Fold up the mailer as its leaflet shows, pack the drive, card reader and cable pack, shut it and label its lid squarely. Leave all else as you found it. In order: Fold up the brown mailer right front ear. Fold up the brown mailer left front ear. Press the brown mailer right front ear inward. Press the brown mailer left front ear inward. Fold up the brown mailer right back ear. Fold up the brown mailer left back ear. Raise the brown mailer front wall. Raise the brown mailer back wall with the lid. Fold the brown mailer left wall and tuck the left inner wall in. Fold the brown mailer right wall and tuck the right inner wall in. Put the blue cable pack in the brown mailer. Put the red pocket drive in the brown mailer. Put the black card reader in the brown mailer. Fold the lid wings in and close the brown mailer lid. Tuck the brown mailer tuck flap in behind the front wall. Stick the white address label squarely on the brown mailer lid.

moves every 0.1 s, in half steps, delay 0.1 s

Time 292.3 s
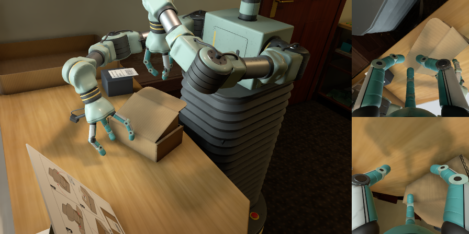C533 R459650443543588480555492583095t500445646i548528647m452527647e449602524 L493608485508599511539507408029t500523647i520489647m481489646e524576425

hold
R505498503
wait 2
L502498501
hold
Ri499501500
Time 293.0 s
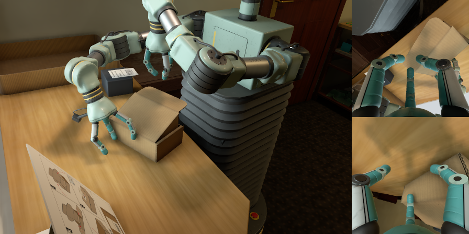C533 R460650443543588480555492583094t500445646i548527647m452527647e448602525 L493608485508599511539507408029t500523647i520489647m481489646e524576425

R504498501
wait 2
R506496498 L510514508497500503500
L517530516493500506500
L524552527490500509500
R504498501 L530564533486500510500
R504498501 L533572539485500512500
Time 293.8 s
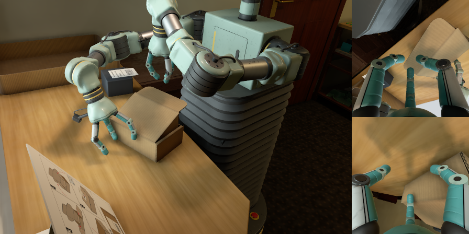C533 R461650443543588480555492583094t500445646i548528647m452527647e449602524 L495615488505600506539504408029t500523647i520489647m481489646e522580427

L533574539485500512500
L527572530488500509500
L517564518493500506500
L505548505
L498532494
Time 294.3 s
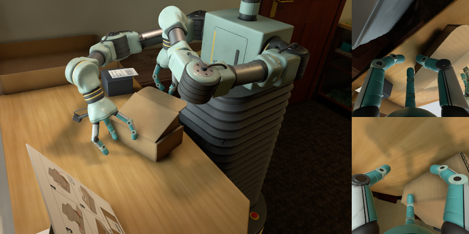C533 R461650443543588480555492583094t500445646i547528647m452527647e449602524 L499629493499600498539499408029t500523647i520489647m481489646e519588430

L491514484499500502500
L489504480497500503500
Ri500500499 L486498479495500503500m497501501
L486496479495500503500
Rm500502500 L486496479495498503500m494502502
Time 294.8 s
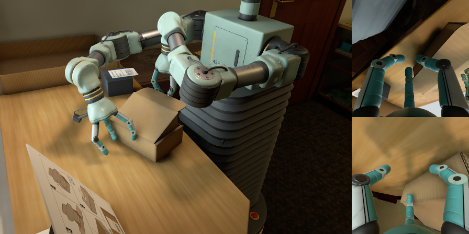C533 R460650443543588480556492583092t500445646i547525646m452524647e449602524 L497630490497600496538497407027t500522647i520489647m485487646e520588429

Ri501503500m500504500 L486496477495498503500
Ri501504500m500505500 L483496476495498503500m493503502
L483498474495498505500m492503502
Ri501505500m500506500 L483506474491498506500m492504501
Rm500506500 L483516476488498509500m491504501
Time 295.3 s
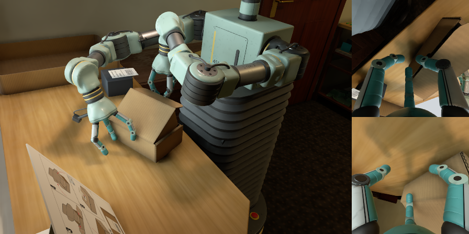C533 R461650443543588480556492583092t500445646i547526646m453525647e449602524 L494630486494600492538495408028t500522647i520489647m484486647e521586427

Ri501505500m500506499 L484524477486498510500m491505501
Rm500506499 L484526477485498512500m492505501
Ri501504500 L483524476485498512500
Ri501504500m499504500 L483522474485500512500
L482518472485500512500
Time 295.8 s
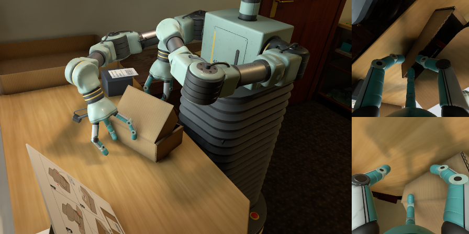C533 R461650443543588480556492583094t500445646i548528647m453528646e449602524 L490636481487598482539489409030t500522647i520489647m479490647e522585427

L483514474485500512500
L486510479488498509500m497502500
L493502489m498501500
Rm499502500 L508490506505498497500e503490497
Ri501502500 L521476523514500490500m499501500e502494499
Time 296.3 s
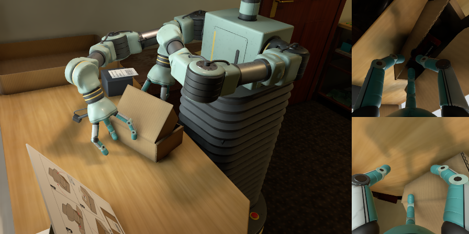C533 R461651443543588480556492583095t500445646i548529647m452529646e449602524 L488638478482595476539485409030t500522647i520489647m478490647e522584427

L528462534523500484500
Ri501501500 L531452539526500481500m500500499
Rm499501501 L531446539526498481500
L531444537521498484500m501500500
Ri501500500m500500501 L528440534m500499500
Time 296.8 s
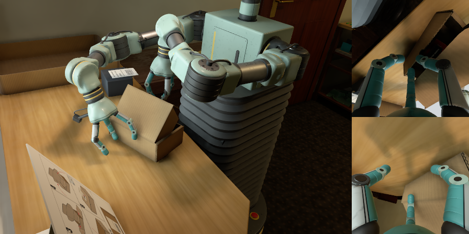C533 R461650443543588480556492583096t500445646i548529647m452529647e449602524 L493629485493599491539494408029t500522647i520489647m479490646e522583427

Ri500499500 L521432525503500497500m501499500
Rm500499500 L502408499484500510500
L483392474469500523500m501499500
Ri499499500m501499499 L479410468469500525500
hold
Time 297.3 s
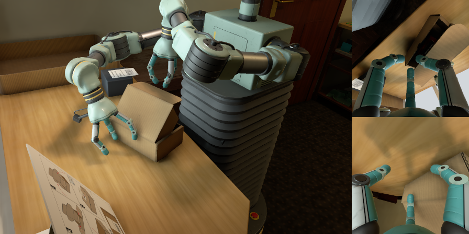C533 R461650443543588480556492583095t500445646i548528647m452528647e449602524 L493613485486597482539488409029t500522647i520489647m480489646e523566430

hold
hold
hold
hold
L498496494503500497500t500504500i503498500m497498500
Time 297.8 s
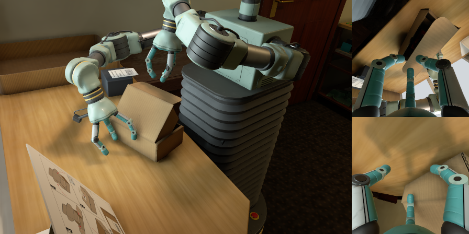C533 R461651443543588480556492583094t500445646i548528647m453528646e449602524 L492610483483596478540486409029t500522647i520489647m480489646e523562431

L494498487507500494500t500513500i510494500m489494500
L488498476512500491500t500521500i517490500m482490500
L484498471513500488500t500525500i522487500m478487500
L481498468517500487500t500521500i520488500m480488500
L481498466517500487500m487492500
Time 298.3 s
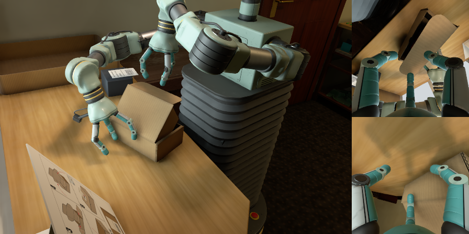C533 R461651443543588480556492583094t500445646i548528647m453528646e449602524 L489610479489598485539490408079t500549647i541476647m459476647e526565427

L481500466517502487500
L480500464518502489500
L481500466517500487500
L481500466517500487500
L481498466517500487500
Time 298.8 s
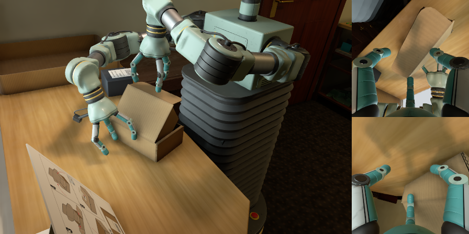C533 R461651443543588480556492583094t500445646i548528647m453528646e449602524 L485611473498600497538498408093t500554647i547472647m453473647e529569421

L481498466517500487500
L481500468517500487500
L484506469517500487500
L485514475517500487500
L489520482517500487500
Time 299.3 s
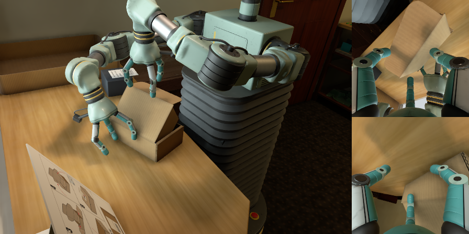C533 R461650443543588480556492583094t500445646i548528647m453528646e449602524 L481612467508599510538506408093t500554647i547472647m453473647e530571419

L493524489516500490500
L498526494512500491500
L501528498511500493500
L501528498507500494500
L502528499
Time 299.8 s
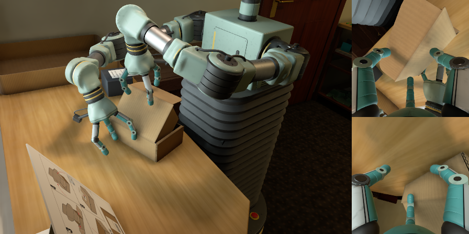C533 R461650443543588480556492583094t500445646i548528647m453528646e449602524 L480617465514597518539512409093t500554647i547472647m453473647e530577418

L500528500
L502526501499500502500
L502524501493500506500
L502522499490500509500i500501500
L499520498486500510500i499501500
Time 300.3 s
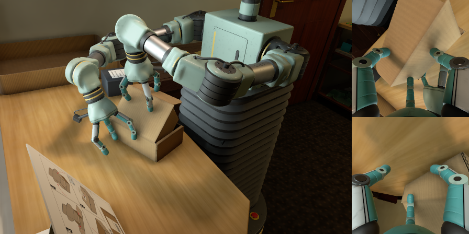C533 R461650443543588480556492583094t500445646i548528647m453528646e449602524 L480623465513598517539511408094t500554647i549471647m453473647e530580417

L499520498483500513500
L499524498479500516500
L501526498478500518500i497502500
L499528496478500518500
L497528495481500515500i496503500
